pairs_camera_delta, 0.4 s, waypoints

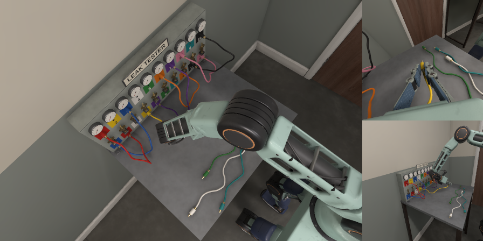R 172 -18 898, 78 -19 60, 48 80 -36, 13. Base. Camera 938, -10 -36 -93

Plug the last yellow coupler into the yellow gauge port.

position x=-67 y=+7 z=-47 rotation rx=-2.4 ry=-8.9 rz=-23.4 grip=-13 | base forward=+0 left=+0 turn_left=+0.0
